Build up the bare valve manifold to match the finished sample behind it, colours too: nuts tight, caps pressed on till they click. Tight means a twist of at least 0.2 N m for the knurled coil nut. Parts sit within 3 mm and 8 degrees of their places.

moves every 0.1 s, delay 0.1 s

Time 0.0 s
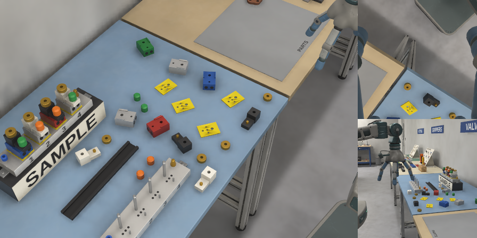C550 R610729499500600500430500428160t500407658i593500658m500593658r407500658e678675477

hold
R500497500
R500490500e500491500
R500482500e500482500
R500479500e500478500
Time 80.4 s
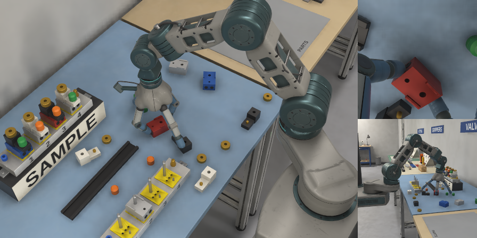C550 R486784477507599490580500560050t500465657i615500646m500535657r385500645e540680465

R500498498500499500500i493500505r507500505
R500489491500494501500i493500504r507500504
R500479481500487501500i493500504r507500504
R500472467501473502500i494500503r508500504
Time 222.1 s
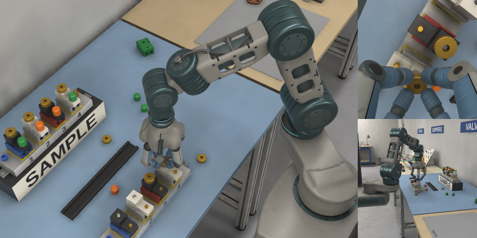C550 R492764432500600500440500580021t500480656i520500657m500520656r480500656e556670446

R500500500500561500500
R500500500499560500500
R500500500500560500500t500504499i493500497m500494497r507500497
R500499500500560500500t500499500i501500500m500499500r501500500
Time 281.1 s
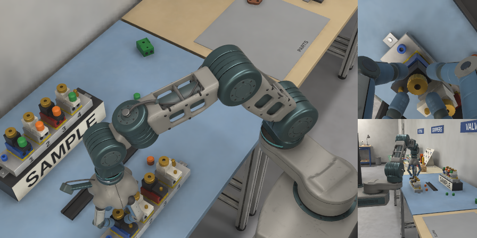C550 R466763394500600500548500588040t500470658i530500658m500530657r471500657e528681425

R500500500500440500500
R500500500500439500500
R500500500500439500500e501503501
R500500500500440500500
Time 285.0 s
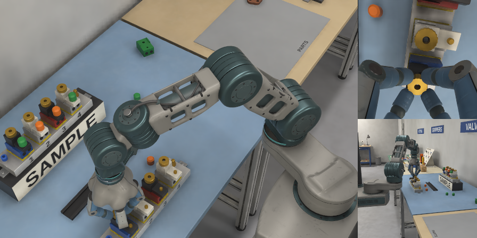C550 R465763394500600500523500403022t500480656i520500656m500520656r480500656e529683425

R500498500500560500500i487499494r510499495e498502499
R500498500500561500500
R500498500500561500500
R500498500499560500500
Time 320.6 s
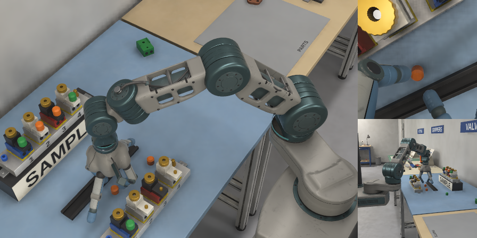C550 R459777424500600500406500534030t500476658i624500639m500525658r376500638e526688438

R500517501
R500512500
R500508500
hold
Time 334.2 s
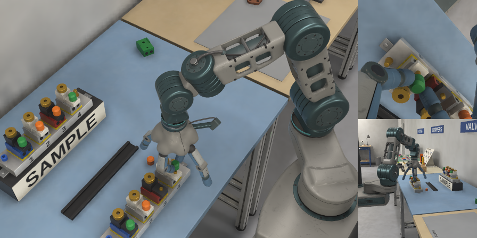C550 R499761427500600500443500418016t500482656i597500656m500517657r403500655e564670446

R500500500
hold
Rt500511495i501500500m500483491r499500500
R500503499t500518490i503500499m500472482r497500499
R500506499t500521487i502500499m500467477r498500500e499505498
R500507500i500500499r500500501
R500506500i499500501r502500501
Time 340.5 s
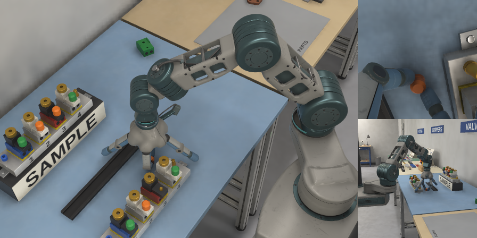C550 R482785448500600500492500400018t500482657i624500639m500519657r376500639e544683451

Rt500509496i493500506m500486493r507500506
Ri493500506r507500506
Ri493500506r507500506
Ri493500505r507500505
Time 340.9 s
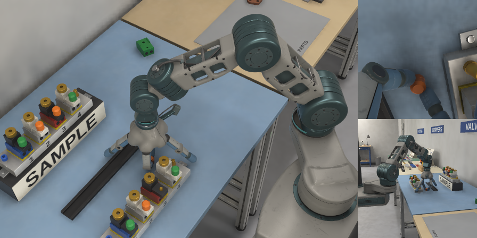C550 R482785448500600500492500400016t500483656i617500644m500518657r383500644e544683451

Ri494500504r506500504
hold
R500494500i494500504r506500504
R500483500i493500504r507500504
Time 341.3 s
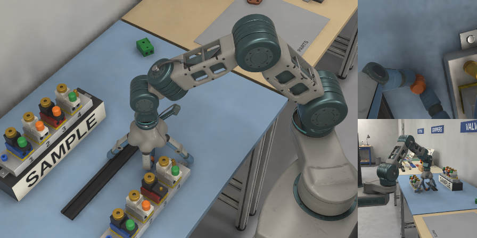C550 R482785448500600500492500400016t500483656i610500649m500518657r390500649e544683451

R500468500
R500455500
R501449495500503500500i496500502r504500502
R503450487500507500500i495500502r505500502
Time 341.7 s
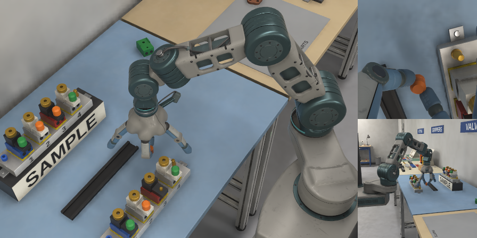C550 R482769448500600500491500400016t500483656i603500653m500518657r397500653e548678451

R507462474500514500500
R511480459500520499500i496500502r504500502
R514494449500524499500
R514501446500525499500e503501483
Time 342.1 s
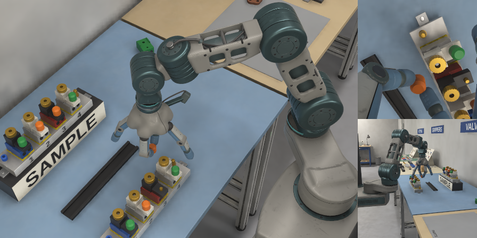C550 R485756434499600500468500405016t500483656i598500655m500518657r402500655e554673447

R513506452500521500500
R510511463499514500500
R506512477499507500500
R503509491
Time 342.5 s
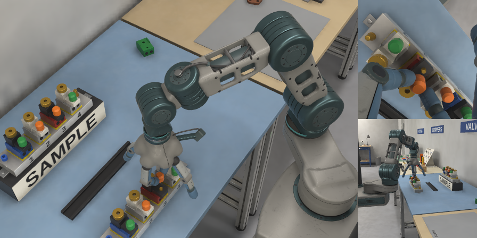C550 R490759416500600501444500417016t500483656i598500656m500518657r402500656e555673441

R501505498
R500503500
hold
hold
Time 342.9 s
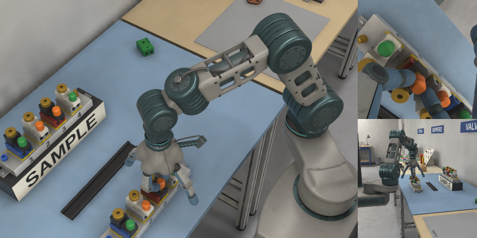C550 R490761414500600500443500418016t500483656i598500656m500518657r402500656e554673440

hold
R500503501t500513493i502500499m500478487r498500499
R500507501t500520488m500468478
R500507501t500521487i501500499m500467477r499500499
R499506500t500521487m500466477
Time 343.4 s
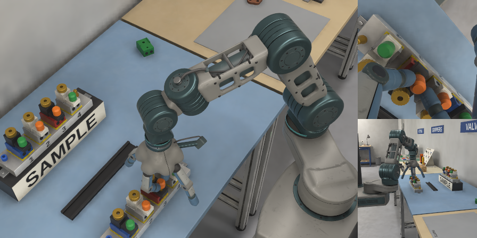C550 R491763415500600500443500418015t500484656i599500655m500517656r402500655e554674440

R500505500t500522486i499500501m500465474r501500500
R500505500t500523486m500464474r501500501
R500505500i499500501m500463473
R500506500t500523485m500463472
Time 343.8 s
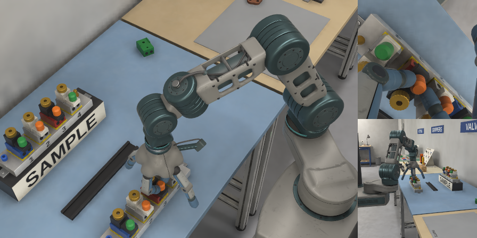C550 R490765415500600500444500417014t500484656i599500656m500517656r402500655e553674440

R500507500
R500507500
R500508500m500463472
R500510500t500525484m500461470
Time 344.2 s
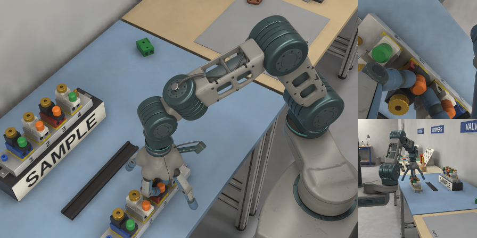C550 R490767415499600500443500417014t500484655i598500656m500517656r402500656e553674439

Rt500526483m500460468
Rt500527482
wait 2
R500502501
R500497501
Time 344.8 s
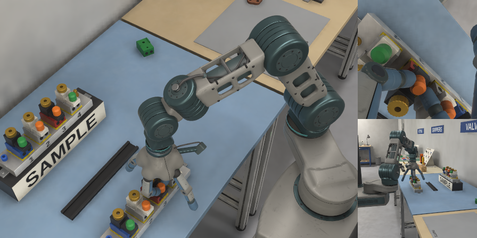C550 R490768415499600500443499417013t500484655i598500656m500516655r402500656e552675439

R500496500
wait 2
R500498500t500514492m500477486
R500499500t500501500m500501500
Rt500498500m500502500
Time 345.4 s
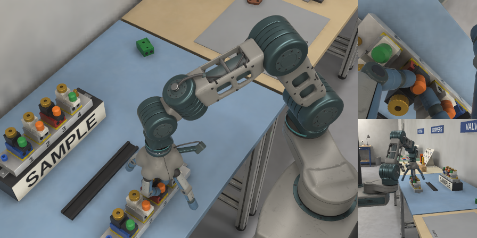C550 R490767415499600500444500417015t500483656i598500656m500517656r402500656e553674439

Rt500497500m500503500
hold
hold
R502487499i502500499m500501500r498500499
R506472497t500493501i514500492m500507501r486500492
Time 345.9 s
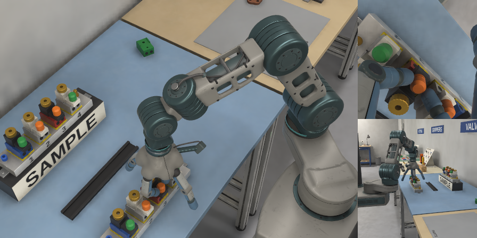C550 R490767415499600500443500417021t500480656i598500656m500520656r402500656e553674439

R513463492t500482501i518500489m500517501r482500489
R519460487500500499500t500483501i518500488m500517501r482500488
R523459484i513500490r487500490
R525461483i510500492r490500492
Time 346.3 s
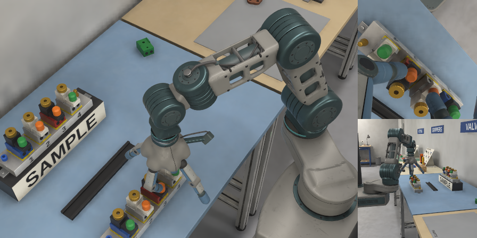C550 R495753411499600500443499418048t500466657i613500647m500533657r387500647e559670441

R522469485
R516477489r496500497
R508488494t500499501i502500498
R503496498i501500499r499500499
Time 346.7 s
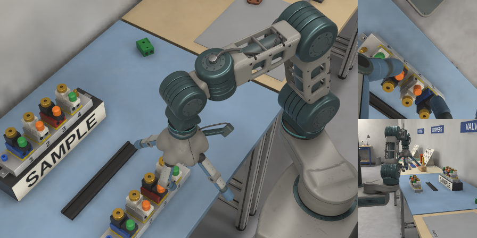C550 R504739405499600500443500418058t500462657i623500639m500538657r377500639e566667442

hold
hold
hold
hold
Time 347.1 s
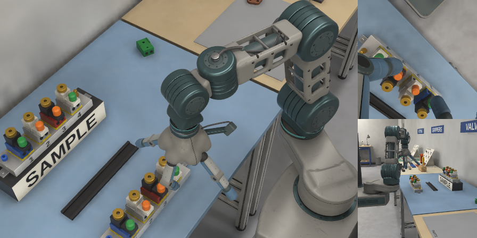C550 R505738405500600500444500417059t500461658i624500638m500539657r376500638e566667442

hold
hold
hold
hold
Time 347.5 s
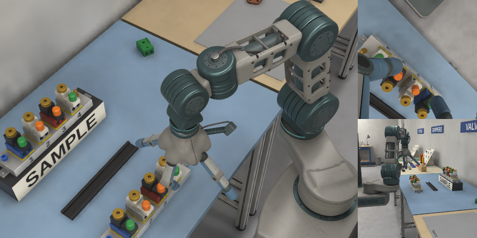C550 R505738405500600500443500418059t500461658i624500638m500539657r376500638e566667442

hold
hold
hold
hold
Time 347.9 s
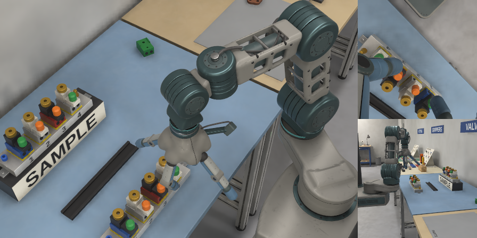C550 R505738405500600500443500418059t500461658i624500638m500539657r376500638e566667442

done
